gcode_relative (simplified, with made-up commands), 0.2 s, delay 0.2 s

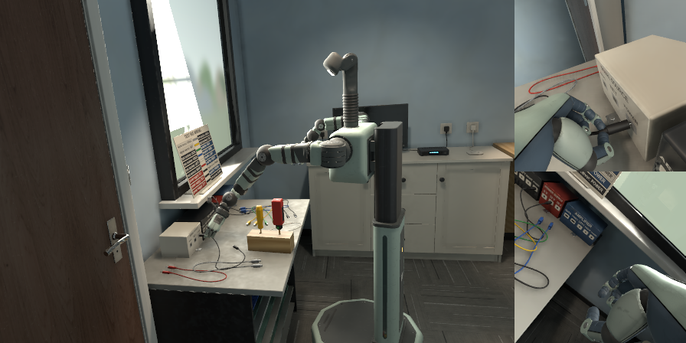R 477 -382 194, -3 17 -99, 98 17 0, 9, tips 15 24 90, 14 55 92, 5 37 62, -8 34 56. L 623 359 43, 53 13 -84, 33 -94 7, 0, tips 12 -31 90, 16 -45 91, 6 -38 53, -8 -36 47. Base. Camera -385 1613 739, 48 -84 -25, -88 -47 -8

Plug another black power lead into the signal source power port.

T2 G91 G1 X0.4 Y0.0 Z-0.3 A0.0 B0.0 C0.0 S0.6
